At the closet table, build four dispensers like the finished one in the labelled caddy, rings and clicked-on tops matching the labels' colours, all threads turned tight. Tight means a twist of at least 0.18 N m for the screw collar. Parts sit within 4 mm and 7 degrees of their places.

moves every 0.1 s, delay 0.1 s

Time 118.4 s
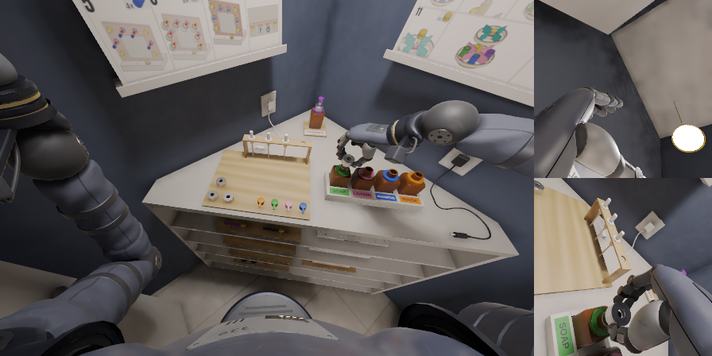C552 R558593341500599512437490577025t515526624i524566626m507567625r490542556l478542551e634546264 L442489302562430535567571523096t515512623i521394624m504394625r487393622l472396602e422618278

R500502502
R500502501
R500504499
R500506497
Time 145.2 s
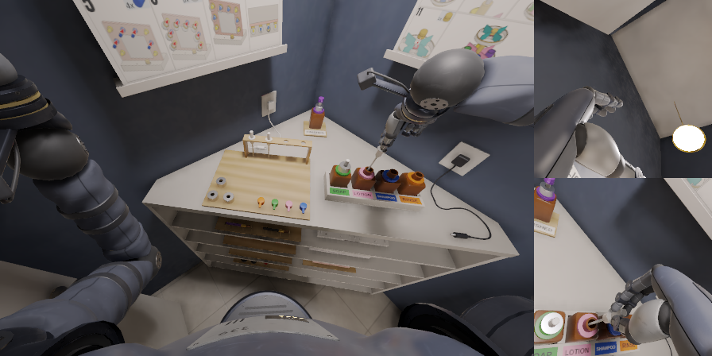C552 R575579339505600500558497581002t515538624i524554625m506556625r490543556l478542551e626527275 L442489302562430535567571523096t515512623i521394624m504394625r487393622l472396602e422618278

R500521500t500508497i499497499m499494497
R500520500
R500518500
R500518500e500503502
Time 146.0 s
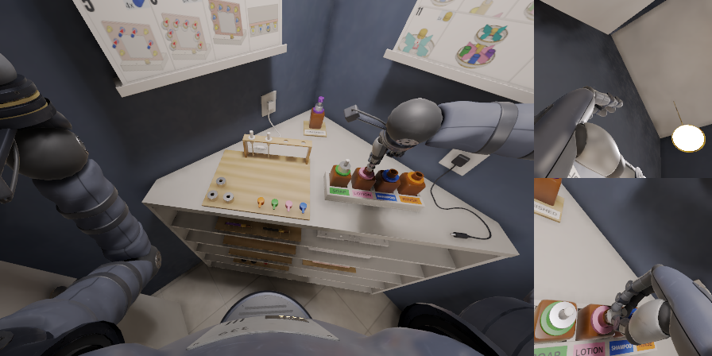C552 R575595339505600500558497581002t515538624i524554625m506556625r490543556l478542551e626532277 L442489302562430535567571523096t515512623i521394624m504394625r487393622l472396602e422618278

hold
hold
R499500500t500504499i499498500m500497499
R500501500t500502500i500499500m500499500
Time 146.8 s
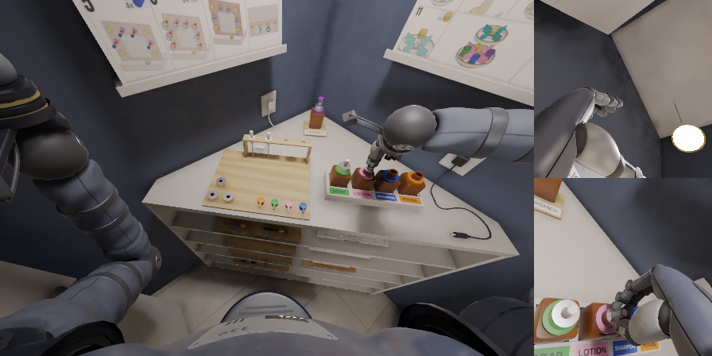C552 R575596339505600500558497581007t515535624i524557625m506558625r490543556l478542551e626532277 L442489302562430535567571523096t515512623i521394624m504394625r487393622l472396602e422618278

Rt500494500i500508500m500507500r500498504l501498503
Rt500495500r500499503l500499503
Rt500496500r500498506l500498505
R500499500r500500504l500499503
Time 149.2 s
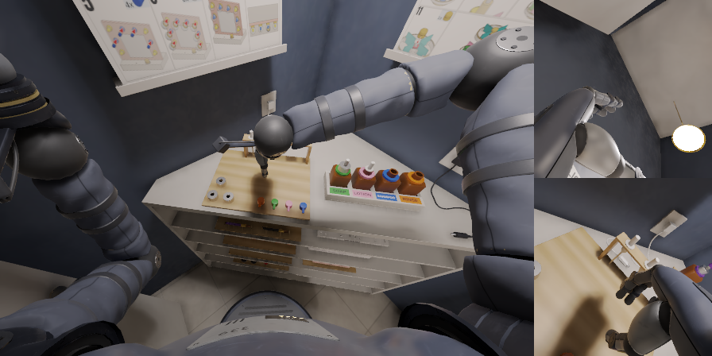C552 R492604343502600500485500599043t515518624i524576625m506576625r490540566l478539559e571527316 L442489302562430535567571523096t515512623i521394624m504394625r487393622l472396602e422617278

R450515502500486501500
R450515502500487501500
R453515502500487502500
R457515502500488502500
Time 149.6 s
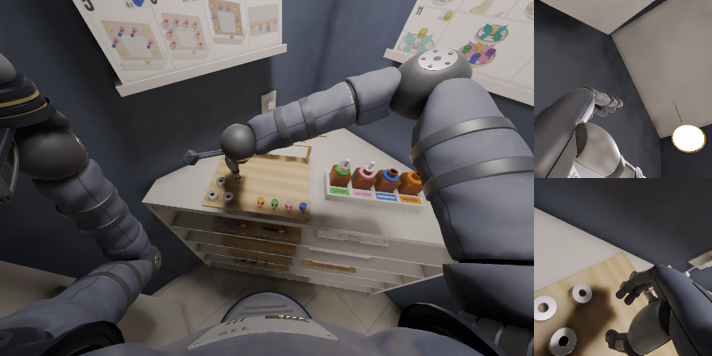C552 R470610344501600500466500594043t515518624i524576625m506576625r490540566l478539559e555534319 L442489302562430535567571523096t515512623i521394624m504394625r487393622l472396602e422617278

R470514502500492501500
R482511501500495500500
R493506500
R499502500
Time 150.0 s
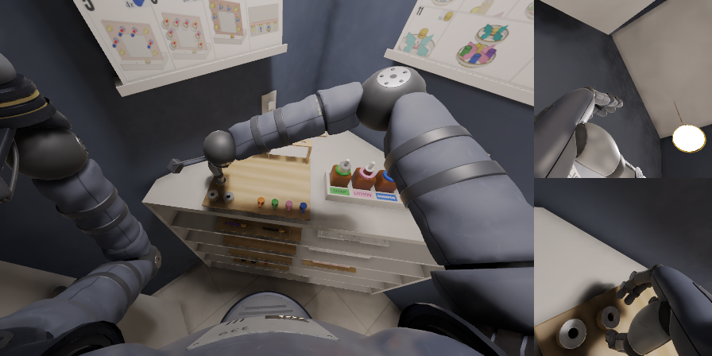C552 R461615344501600500457501590043t515518624i524576625m506576625r490540566l478539559e548538320 L442489302562430535567571523096t515512623i521394624m504394625r487393622l472396602e422617278

hold
hold
R501506500t500504500i500496500m500495500
R502512500t500505500i500495500
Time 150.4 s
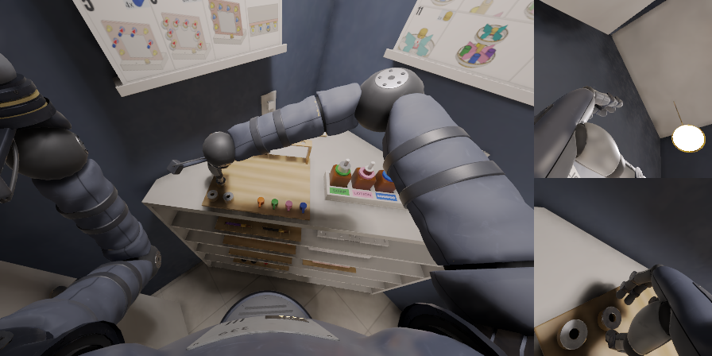C552 R461616344500600500457500590042t515518624i524575625m506575625r490540566l478539559e547539320 L442489302562430535567571523096t515512623i521394624m504394625r487393622l472396602e422617278

R502515500500500501500m500495500
R501513500t500504500i500495500m500495500
R500508500i500495500m500495500
Rt500503500i500495500m500495500
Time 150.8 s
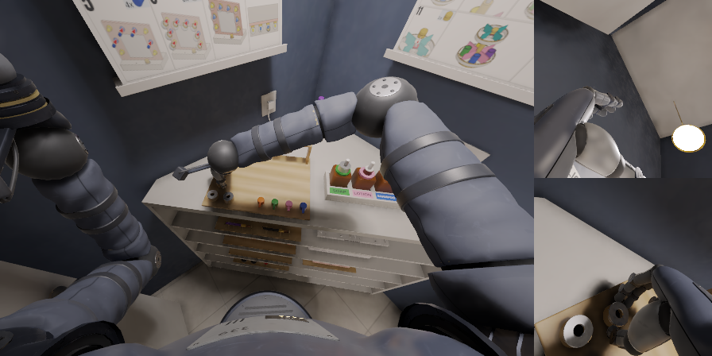C552 R461621344500600500457500590030t515524624i524569625m506568626r490540566l478539559e547542320 L442489302562430535567571523096t515512623i521394624m504394625r487393622l472396602e422617278

Rt500500501i500495500m500494500
Rt500502500i499499500m500499499
Rt501510498i499498499m500497498r500500498l501500499
Rt501517495i499495498m500495497r500500497l501500497
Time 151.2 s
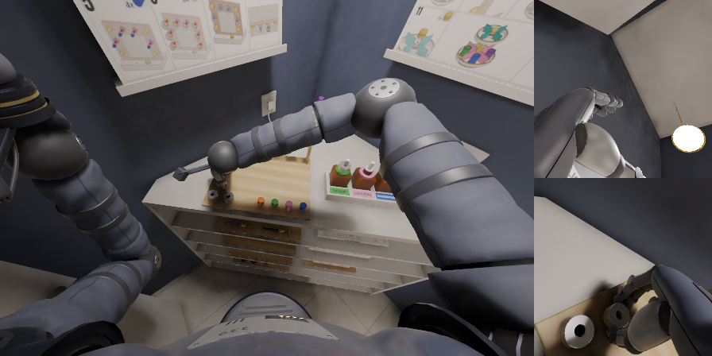C552 R461621344500600500457500590028t515524625i524567625m506566625r490540566l479539559e547542320 L442489302562430535567571523096t515512623i521394624m504394625r487393622l472396602e422617278

Rt501517495i499493498m499493497r500500497
Rt501516496i499491498m499491497r500500497l500500498
R500500500r500500497l500500498
Rr500500497l500501498
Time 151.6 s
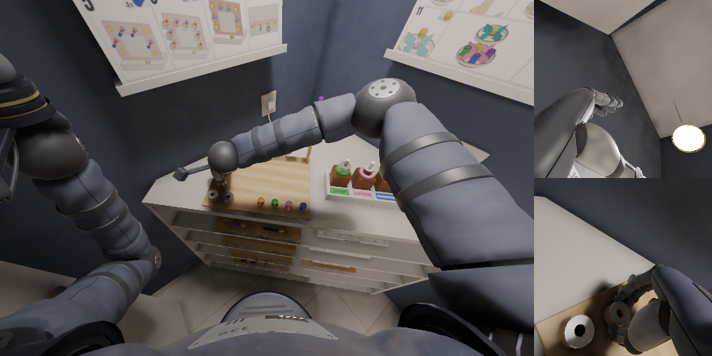C552 R461621344500600500457500590025t515525624i524567625m506565625r490540562l479540555e547542320 L442489302562430535567571523096t515512623i521394624m504394625r487393622l472396602e422617278

R500499500t501516496r500500497l501501498
R501492500
R505483500r500501497l500501498
R518473499501500500500
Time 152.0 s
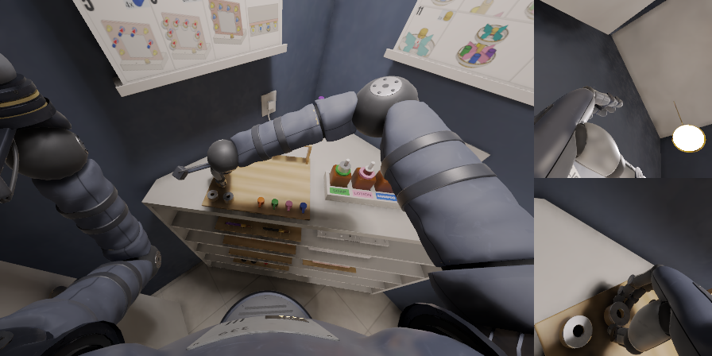C552 R462618344500600500458500591025t515525624i524566625m506565625r490540558l479541553e549540320 L442489302562430535567571523096t515512623i521394624m504394625r487393622l472396602e422617278

R532467498
R544470497501499499500r499501499l500501499
R550476497502499499500e548476491
R553481498
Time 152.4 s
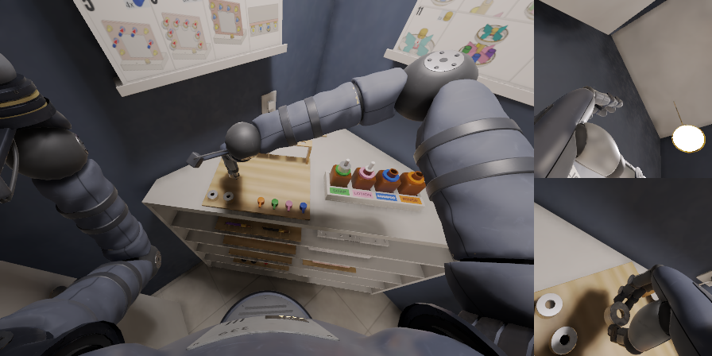C552 R479606343500600502457498590025t515525624i524566625m506565625r490542557l478542551e566530318 L442489302562430535567571523096t515512623i521394624m504394625r487393622l472396602e422618278

R553483498501499499500m500492498r500502499
R554485497501499499500
R554487497501499499500
R555488497501499499500
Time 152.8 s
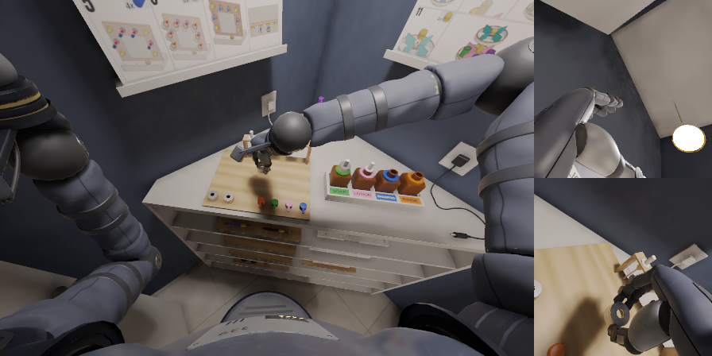C552 R502599342501600505456496590025t515525624i524566625m506565626r490543556l478542551e589526310 L442489302562430535567571523096t515512623i521394624m504394625r487393622l472396602e423618278

R555487497501499499500e551495467
R554487497501499499500e549497463
R554488497501499499500e548502459
R554488498502499499500e546507456
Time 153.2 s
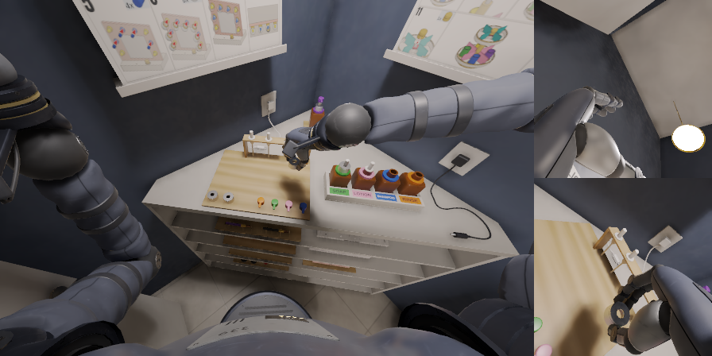C552 R526594341501600507454495589025t515525624i524566625m506565626r490543556l478542551e611525294 L442489302562430535567571523096t515512623i521394624m504394625r487393622l472396602e422618278

R554487498502499499500e542511453
R555487497501499499500e537514451
R555488497501499499500
R554488497501499499500
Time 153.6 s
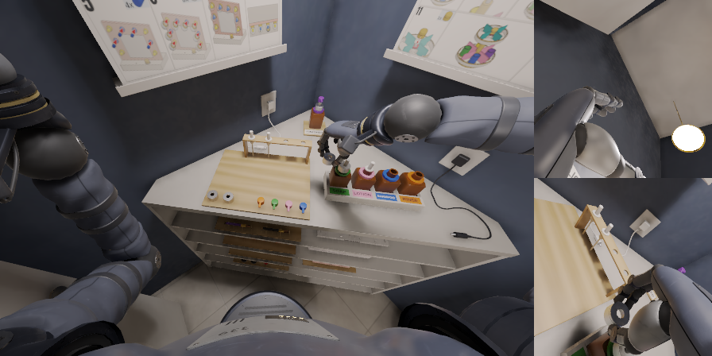C552 R549588340502600509453493588025t515525624i524566625m506565626r490543556l478542551e628532272 L442489302562430535567571523096t515512623i521394624m504394625r487393622l472396602e422618278

R554490498501499499500
R551494498501499499500
R545499498501499499500
R531506498
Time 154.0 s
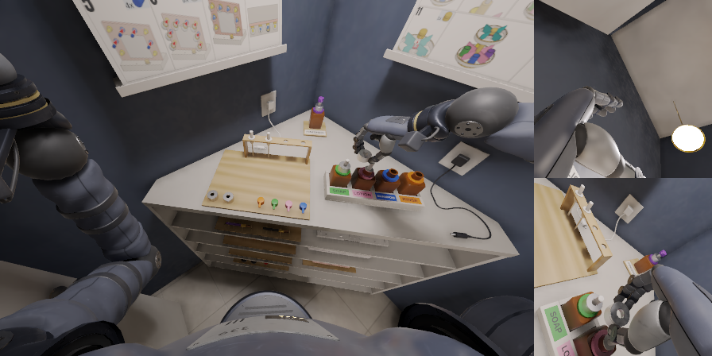C552 R570586339502599511452491587025t515525624i524566625m506565626r490543556l478542551e636544254 L442489302562430535567571523096t515512623i521394624m504394625r487393622l472396602e422618278

R518510500501500499500
R507508500
R501503500500500499500
hold
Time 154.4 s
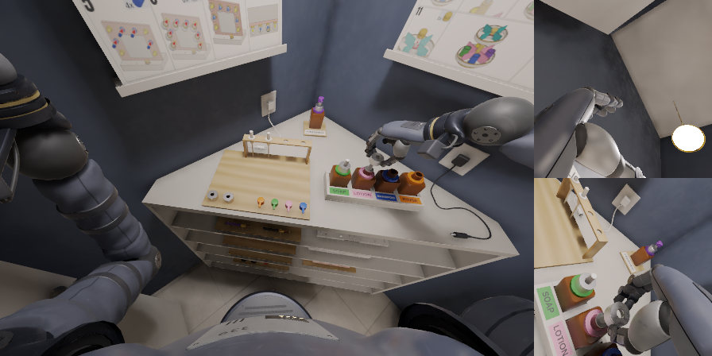C552 R575589339503599512451491587025t515525624i524566625m506565626r490543556l478542551e637548251 L442489302562430535567571523096t515512623i521394624m504394625r487393622l472396602e422618278

hold
R500505500
R500510501501500499500
R500511500t500516496m500492497
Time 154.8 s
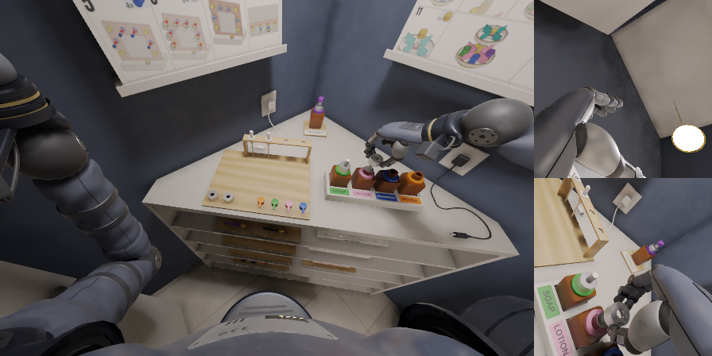C552 R575591339504599512451491587025t515525624i524566625m506565626r490543556l478542551e637548251 L442489302562430535567571523096t515512623i521394624m504394625r487393622l472396602e422618278

R500509500
R500506501
R500503502
R501502502
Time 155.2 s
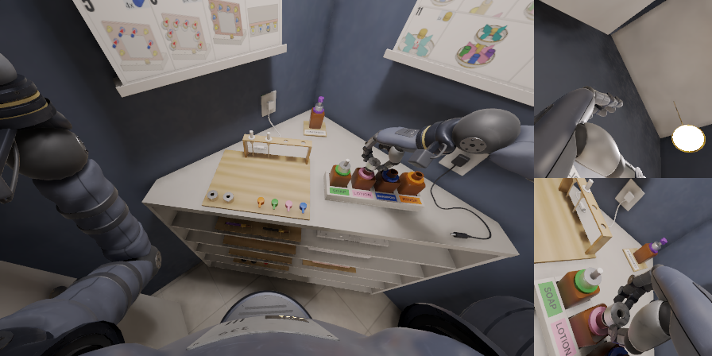C552 R575594340504599513451491587025t514525624i524566625m506565626r490543556l478542551e637548251 L442489302562430535567571523096t515512623i521394624m504394625r487393622l472396602e422618278

R501502502
R500504499
R498505497
R498506496
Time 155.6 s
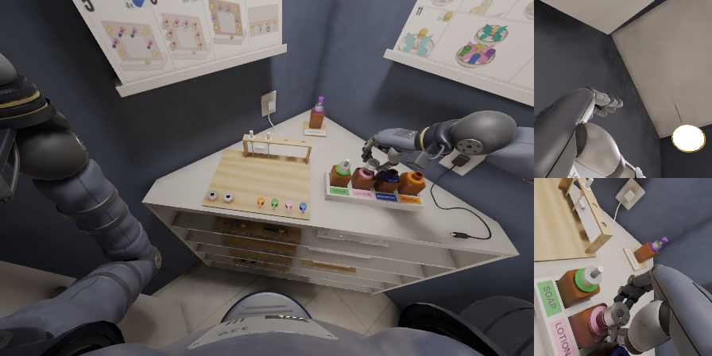C552 R575595339504599513451491587025t514525624i524566625m506565626r490543556l478542551e637548251 L442489302562430535567571523096t515512623i521394624m504394625r487393622l472396602e422618278

R499505498
R500504500
R501503502
R501503502
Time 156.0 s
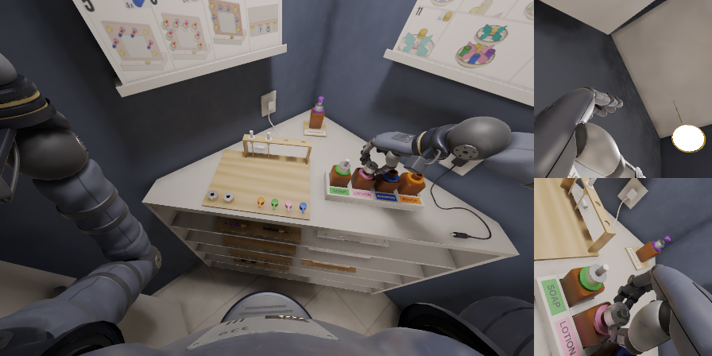C552 R575597339504599513451491587025t514525624i524566625m506565626r490543556l478542551e637548251 L442489302562430535567571523096t515512623i521394624m504394625r487393622l472396602e422618278

R501502502
R500502502498500501500
R500503501496500502500
R500504501493500502500
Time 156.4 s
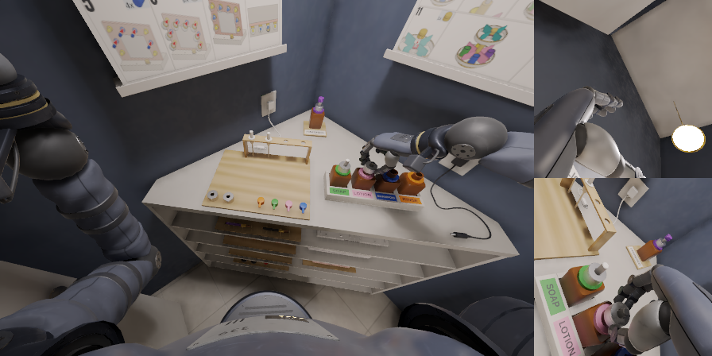C552 R575598340503599510451493587025t514525624i524566625m506565626r490543556l478542551e637548252 L442489302562430535567571523096t515512623i521394624m504394625r487393622l472396602e422618278

R500504501491500503500
R500502501493500502500
hold
hold
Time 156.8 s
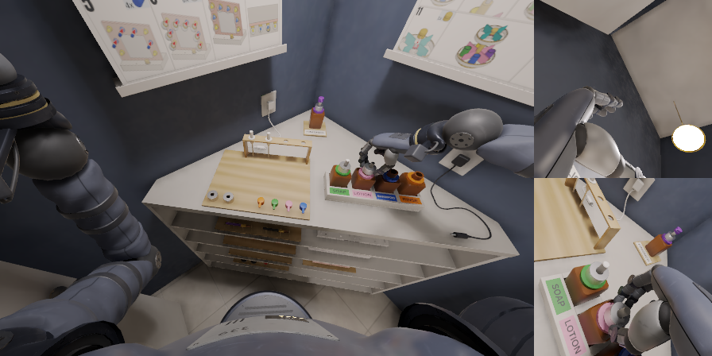C552 R575599340500600501452499587025t514525624i524566625m506565626r490543556l478542551e636546255 L442489302562430535567571523096t515512623i521394624m504394625r487393622l472396602e422618278

R500501499500516500500t502518495m500491496
R500501499500533500500t503519495i499491498
R500501500500541500500m500490496e498499513
R500501500500545500500i498491497
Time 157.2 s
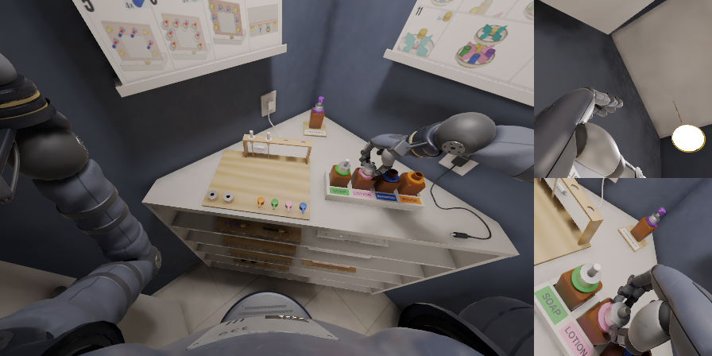C552 R576599340500600501487500599025t514525624i524566625m507565625r490543556l478542551e636545258 L442489302562430535567571523096t515512623i521394624m504394625r487393622l472396602e422618278

R500501500500549500500
R499501500500553500500
R499501500500556500500
R499501500500557500500e469483554
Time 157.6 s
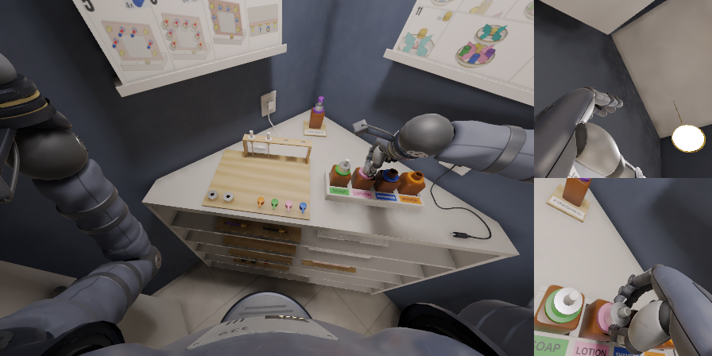C552 R576600340500600501559500581025t514525624i524566625m507565625r490543556l478542551e629540275 L442489302562430535567571523096t515512623i521394624m504394625r487393622l472396602e422618278

R499501500500557500500
R500501500500557500500e466487543
R499501500499557500500e463478537
R500501501499557500500e466477529
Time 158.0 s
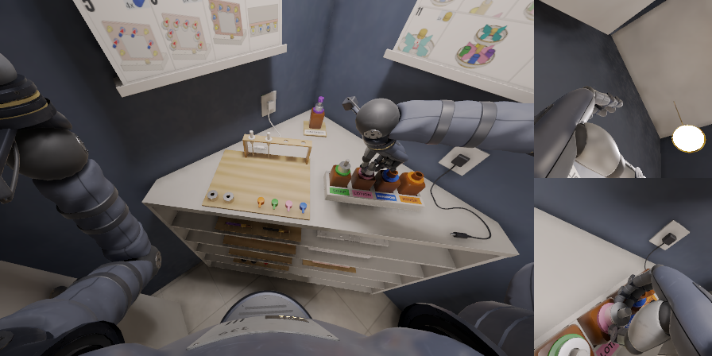C552 R576600340499600501599501511025t514525624i524566625m507565625r490543556l478542551e615533293 L442489302562430535567571523096t515512623i521394624m504394625r487393622l472396602e422618278

R500501501500558500500e471483522
R500500500500558500500e479492516
R500501501500557500500
R500501501500557501500
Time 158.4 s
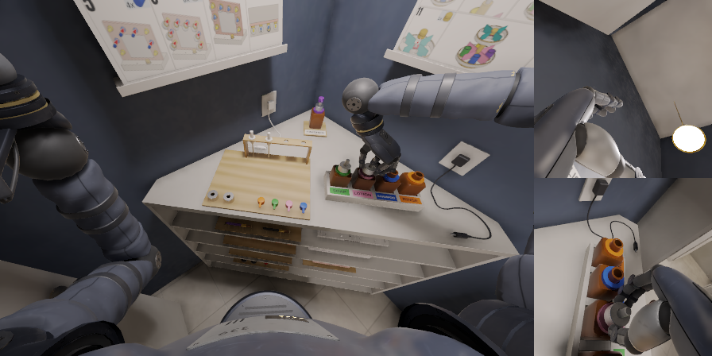C552 R576600340501600501574500433025t514525624i523566625m507565625r490543556l478542551e606529301 L442489302562430535567571523096t515512623i521394624m504394625r487393622l472396602e423618278

R500501500500557501500e501508502
R501501500500557501500
R501501501500554501500t503516496i499493498m499492497
R501501501500534501500t501506499i500497499m500497499
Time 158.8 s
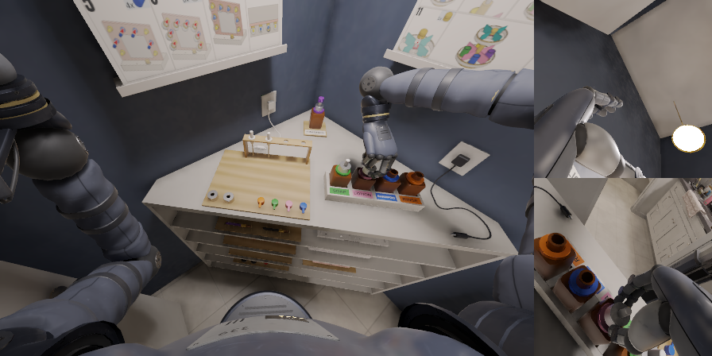C552 R576600340501600501502501400025t514525624i524566625m506565625r490543556l478542551e608533300 L442489302562430535567571523096t515512623i521394624m504394625r487393622l472396602e423618278

R501500501500509501500t500499500i500501500m500501500
R500500501501480500500t500498500i500502500m500502500
R500501501501457500500t500497500i500503500m500503500e488494509
R499500501500446499500t500496500i500504500m500504500
